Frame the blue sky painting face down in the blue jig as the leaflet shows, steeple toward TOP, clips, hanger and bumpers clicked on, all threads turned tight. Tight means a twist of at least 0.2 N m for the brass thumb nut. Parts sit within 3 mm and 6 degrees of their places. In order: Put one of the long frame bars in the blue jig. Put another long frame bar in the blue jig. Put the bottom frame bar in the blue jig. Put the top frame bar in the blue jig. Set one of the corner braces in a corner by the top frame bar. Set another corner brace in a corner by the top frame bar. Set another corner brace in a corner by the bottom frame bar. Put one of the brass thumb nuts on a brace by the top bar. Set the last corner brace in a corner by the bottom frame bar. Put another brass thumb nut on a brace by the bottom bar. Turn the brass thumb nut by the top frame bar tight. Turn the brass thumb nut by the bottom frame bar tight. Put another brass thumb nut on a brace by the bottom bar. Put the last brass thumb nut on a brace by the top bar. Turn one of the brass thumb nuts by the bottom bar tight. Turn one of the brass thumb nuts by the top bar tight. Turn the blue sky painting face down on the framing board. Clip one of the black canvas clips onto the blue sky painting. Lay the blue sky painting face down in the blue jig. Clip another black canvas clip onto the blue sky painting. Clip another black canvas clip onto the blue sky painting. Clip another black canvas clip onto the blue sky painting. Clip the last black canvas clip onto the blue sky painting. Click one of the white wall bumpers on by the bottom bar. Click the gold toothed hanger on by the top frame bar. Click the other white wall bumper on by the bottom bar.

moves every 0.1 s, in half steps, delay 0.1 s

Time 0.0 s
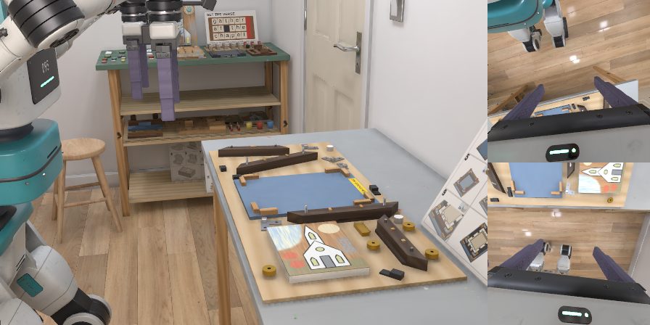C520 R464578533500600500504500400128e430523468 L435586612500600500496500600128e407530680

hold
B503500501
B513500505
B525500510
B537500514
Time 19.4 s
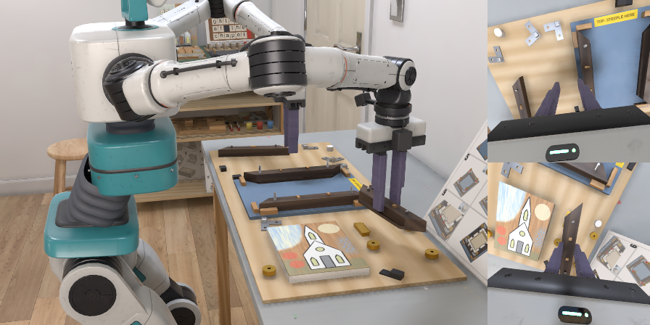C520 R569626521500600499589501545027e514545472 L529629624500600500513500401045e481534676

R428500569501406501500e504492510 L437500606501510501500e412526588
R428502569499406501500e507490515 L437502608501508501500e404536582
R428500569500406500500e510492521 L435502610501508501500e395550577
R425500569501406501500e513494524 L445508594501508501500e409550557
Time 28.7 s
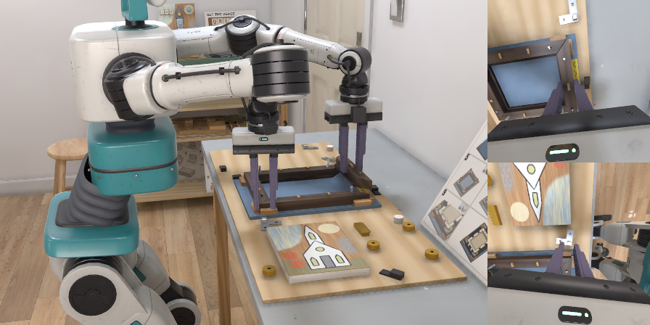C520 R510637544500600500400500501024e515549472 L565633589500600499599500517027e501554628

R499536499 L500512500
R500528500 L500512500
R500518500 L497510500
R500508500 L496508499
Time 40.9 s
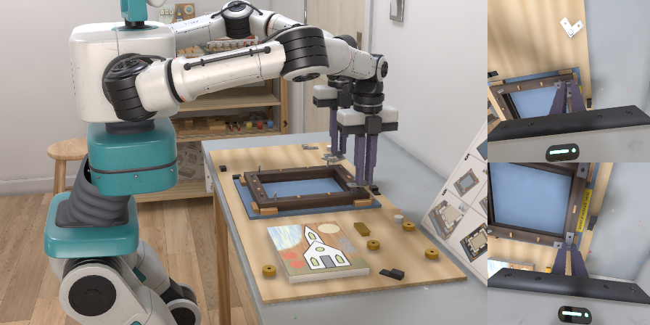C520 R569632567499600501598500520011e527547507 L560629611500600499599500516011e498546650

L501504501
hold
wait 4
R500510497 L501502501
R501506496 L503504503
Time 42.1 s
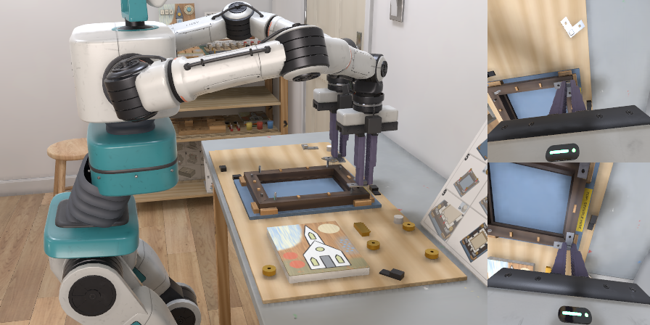C520 R569632566500600500598500521011e526546507 L561631612500600499599500516011e498547650

R501506499499496499500 L500516500
R501506499499494499500 L501518499
R500506497499502499500 L501514499
R500506497500510500500 L500512500
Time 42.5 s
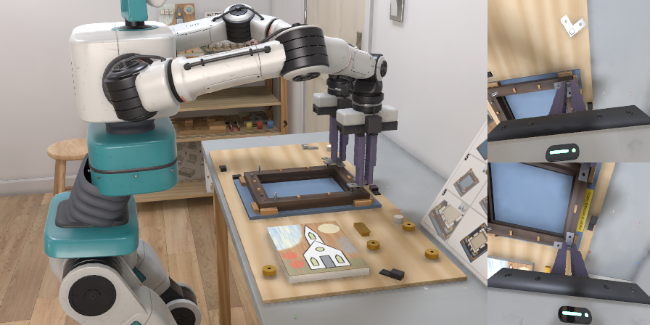C520 R569632567500600500597500523011e526547507 L560634612500600499599500516011e498549650

R500506497500506500500 L501512501
R500506497500496500500 L501512501
R499506496499490499500
R500506494499492499500
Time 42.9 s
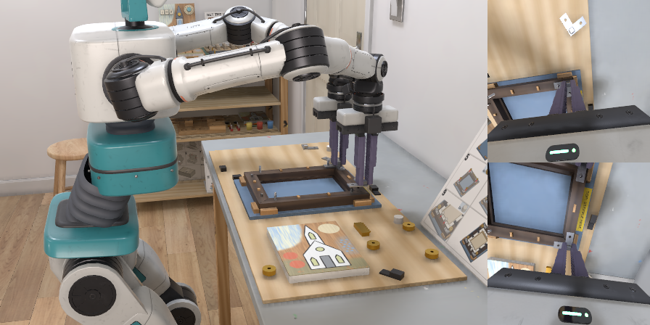C520 R569632566500600500598500521011e526547507 L561636612500600499599500516011e499550650

R500506494500502500500
R503506494500512500500 L500502500
R503506497497506500500
R501508499497496500500
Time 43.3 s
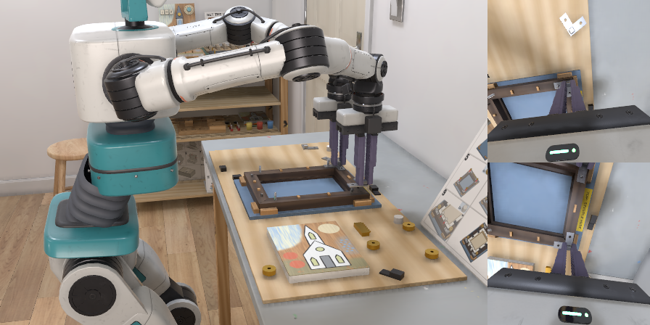C520 R569632566500600501598500519011e526547506 L561636612500600499599500516011e498550650

R501510499499494499500
R500512497
hold
hold
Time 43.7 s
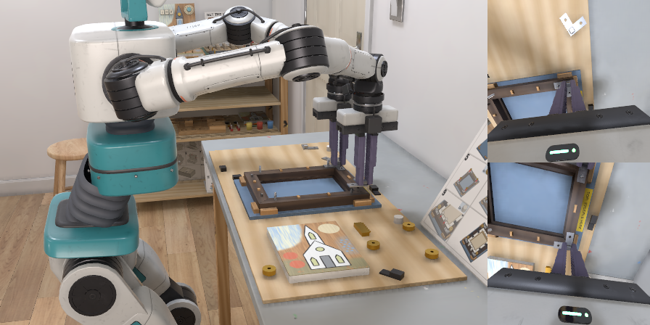C520 R569632566500600500598500521011e527547507 L560636612500600499599500516011e498550650

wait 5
L501502499500500500510
L501502499500500500508
hold
hold
hold
hold
L501492501
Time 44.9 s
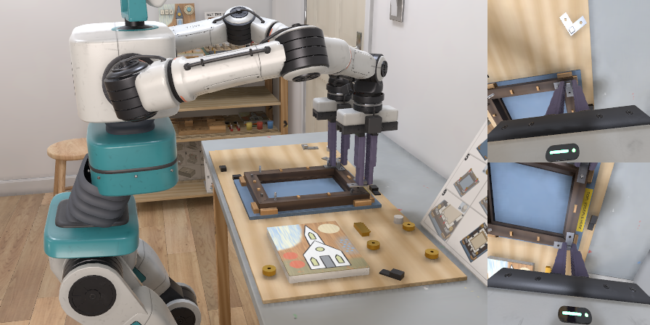C520 R569632566500600500598500521011e527547507 L560636612500600499599500516019e499550650

R500506497 L501478501
R501504496 L500468511500512500505
L502466530501534501500
L505474555501556501500
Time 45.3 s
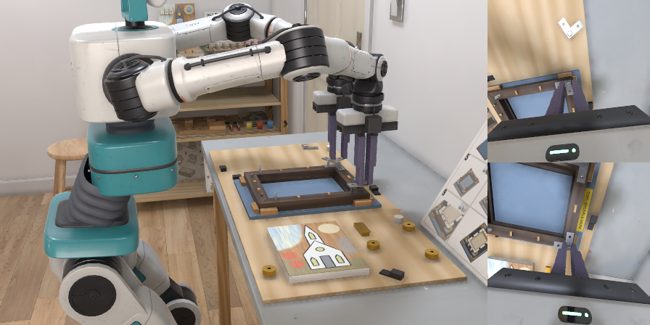C520 R569632566500600500598500521011e526547507 L561631614500600499600500509019e498548651

L505488578500572500500
R503504497499498499500 L504498588500582500500
R501504499499494499500 L504502588501586499500
R501504499500498500500 L505508581501582499500
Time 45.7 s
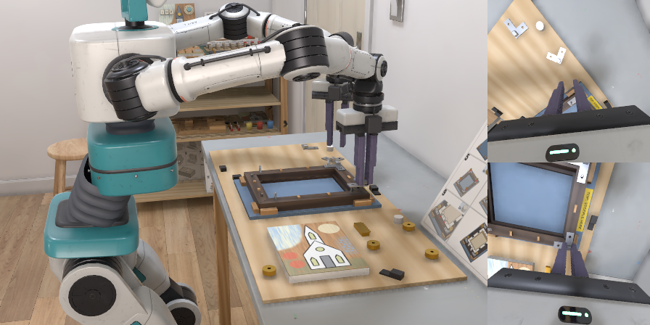C520 R569632566500600500597500522011e526547507 L562629630500600500589500455024e495548660

R500506497500508500500 L504516571500572500500
R500504497499510499500 L504526548501552501500
R499504496499500499500 L502534524503524500500
R499504496500492500500 L502532507501506499500e501510501
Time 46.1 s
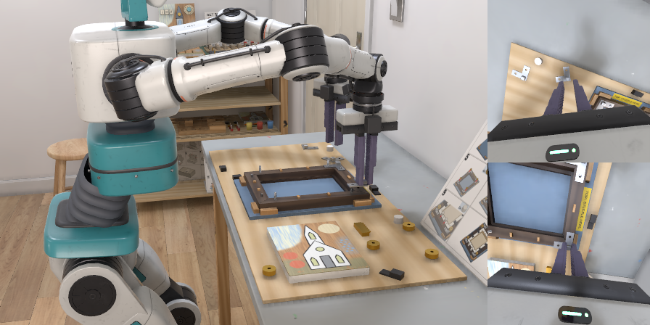C520 R569632566500600500598500519011e526546507 L562633643500600500560500420024e492552667

R499506496500490500500 L500524500e500504500
R500506494500496500500 L501514499
R501506496497508500500
R501506496497510500500
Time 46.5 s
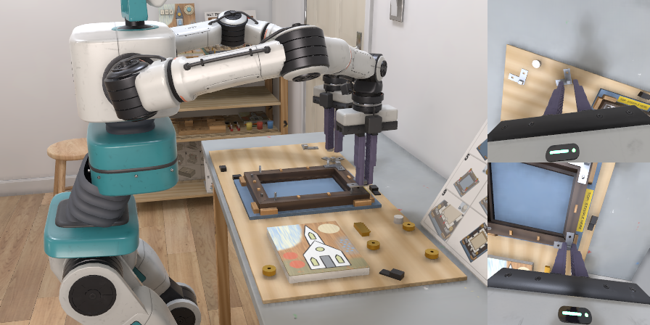C520 R569632566500600501598499522011e526546506 L562637644500600500560500420024e493554667

R503506497499500499500
R501506499
R501510499500496500500
R500512497
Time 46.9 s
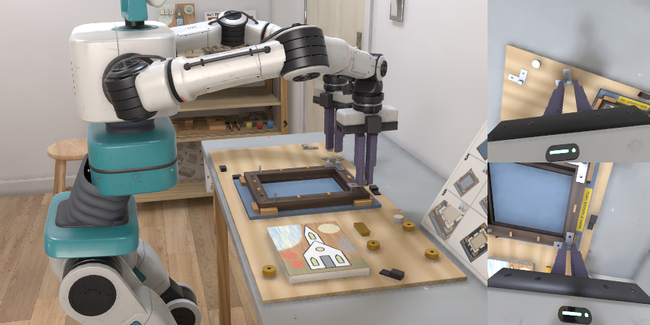C520 R569632566500600500598500521011e526547507 L562637644500600500560500420024e493554667

R500512497499500499500
hold
hold
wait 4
R500508497 L499510499
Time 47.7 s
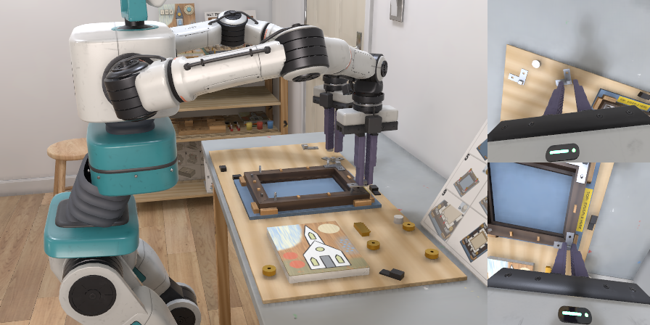C520 R569632566500600500598500521011e527547507 L562637644500600500560500420024e493554667

R500506497 L499522499499500501500
R500504497 L497528500
L497528500
L497524500
